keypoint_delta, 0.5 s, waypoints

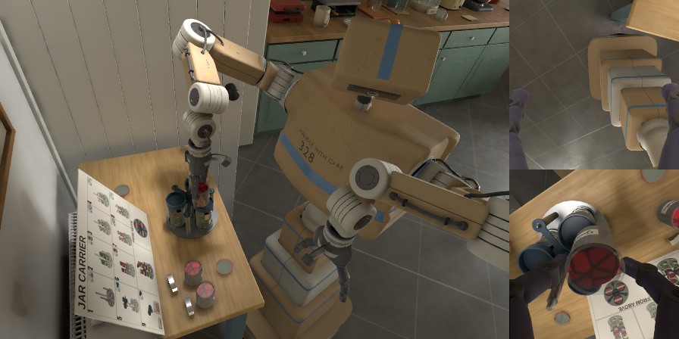R -88 734 653, 0 100 -1, -17 -1 -98, 46, tips 0 -31 146, 0 32 146. L 221 681 371, 0 100 0, -62 0 79, 126, tips 0 75 146, 0 -74 147. Base. Camera 955, 7 70 71, 99 -10 0

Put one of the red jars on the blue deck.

R505516523499499488504500517t500517495i500474492 L500500499 B500500500
